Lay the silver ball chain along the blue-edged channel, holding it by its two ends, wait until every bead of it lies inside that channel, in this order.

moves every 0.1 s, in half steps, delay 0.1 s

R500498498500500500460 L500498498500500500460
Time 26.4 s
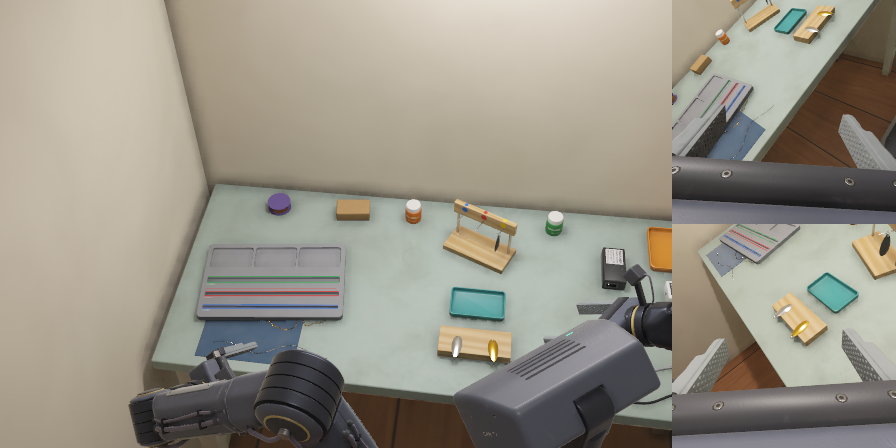C548 R581816475428555541562525575110e628735389 L455814449561553560542542420110e477735393

R498500498500500500460 L498502504498498498460
R492500500500500500460 L494506514496492496460
R480502502 L484514532494484492500
R470502504502498500460 L476520548490476488460
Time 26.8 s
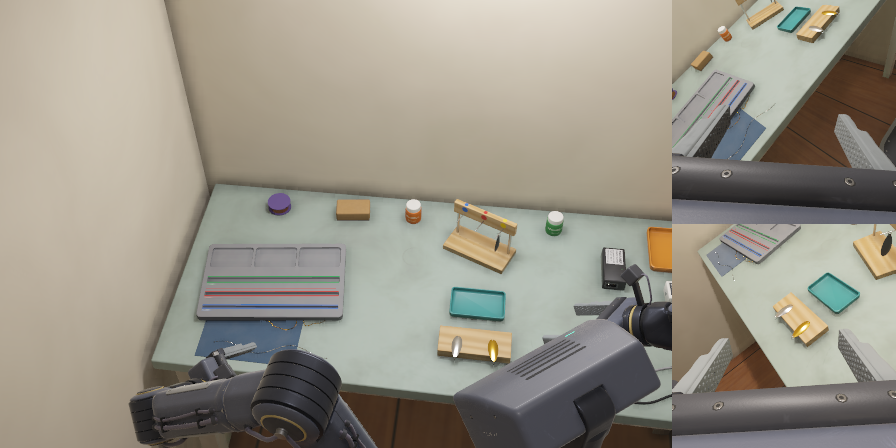C548 R580817475428555541562525575103e627735389 L454815450560553560545540420102e477735393

R456506504502498498460 L470524556488472486460
R446508506502498498460 L468524560488468486460
R438508506502498498460 L466526560486464488460
R434508508502496498460 L468526556486464490460
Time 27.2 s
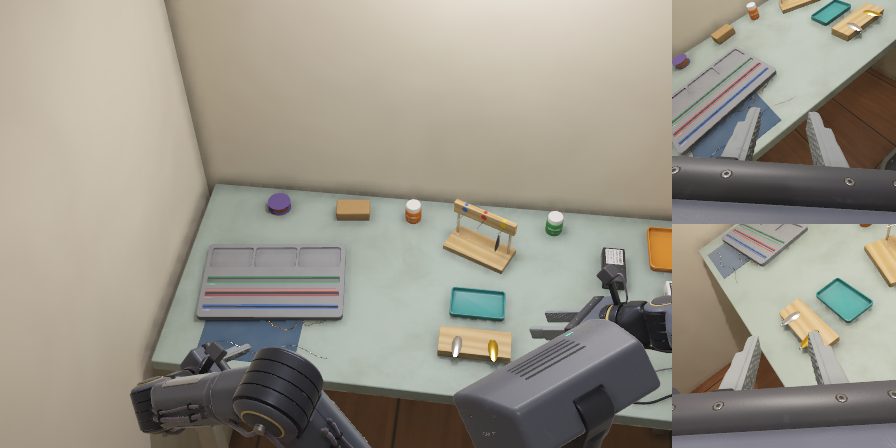C548 R570818477428556541561523576038e625735393 L448820463551553568565527429037e471738396

R434508508504496498469 L470524552486464492470
R436510508 L470522550488464492500
R436510508502498498500 L472520546488462494500
R434510508502498498500 L470518544488462496500
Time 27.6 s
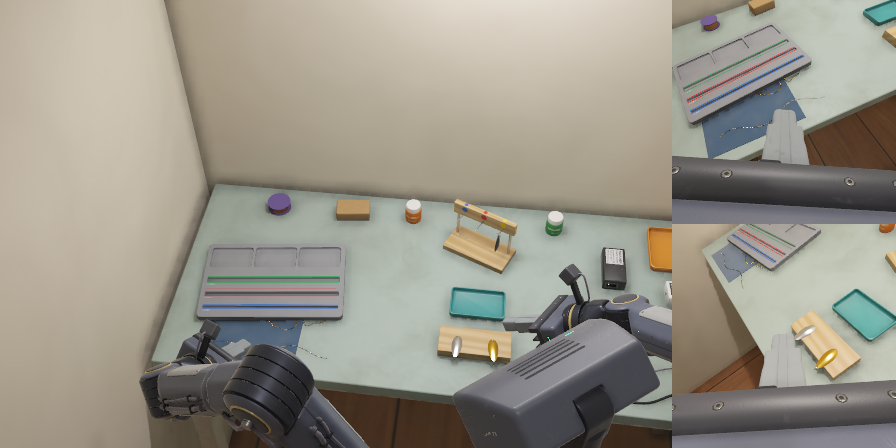C548 R556820479428556540560521577000e621736399 L441826475537557574583516446000e467740398

R434510508504496498500 L472518540488462496500
R436510508504496498500 L474518536488462498500
R436512508 L476518534490460500500
R438512506502498498500 L478514530492462500500
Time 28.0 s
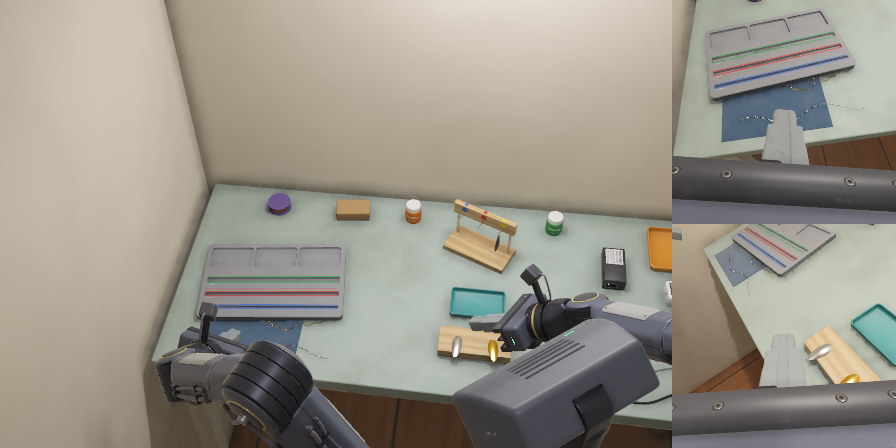C548 R541823481428557539558519580000e614738406 L435830484518563576595510470000e467740400

R436512506504496498500 L478514526492462502500
R434512508504496498522 L476514524492462502522
R436514508502498498500e454514528 L478514522492462502500
R438512508504496498500 L482512520494462504500
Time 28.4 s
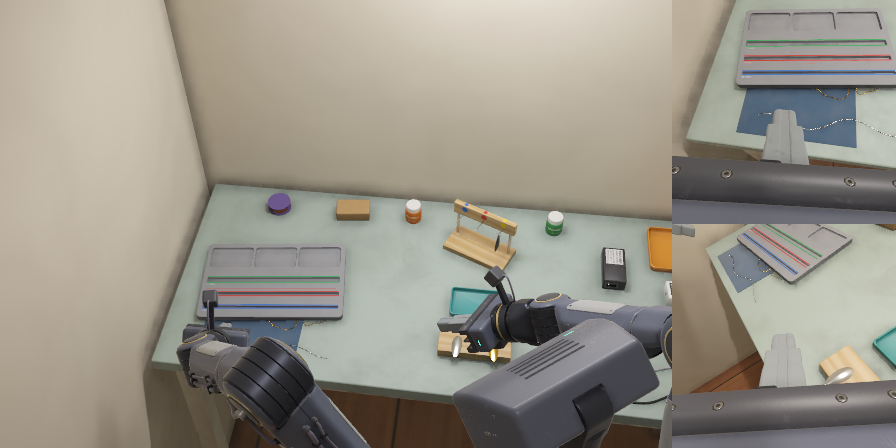C548 R528826483428557539556516581000e607741413 L430834490497567574600509496000e467740401

R438514508504496498500 L482510518496460506500
R438516508504496498500 L482510516496460506500
R442516508 L484512510496464504500e476514502
R450512506502498498500 L488510508498470504500e466518494
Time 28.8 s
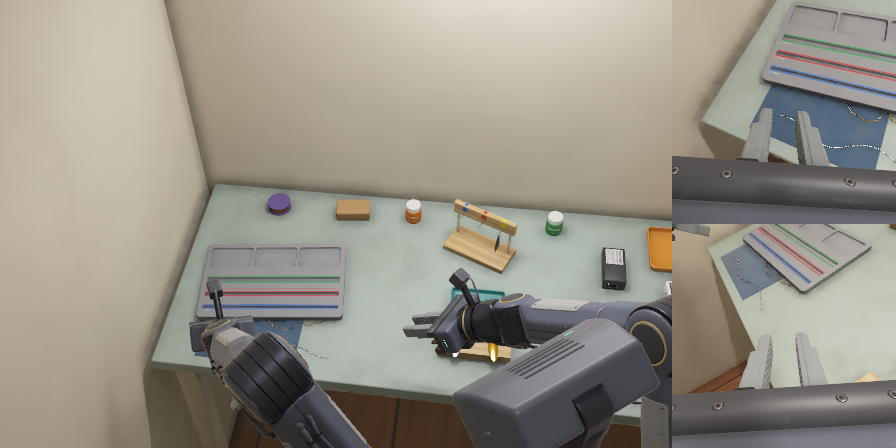C548 R514830485428558538554514583022e598744419 L426837494474569567596513524022e466741403

R458510504502498498500 L488506502500472504500e470516498
R454512504504496498500 L490504508502470504500e476516512
R448518508504496498500 L488508508502466504500
R442522508504496496500 L488512508502464504500
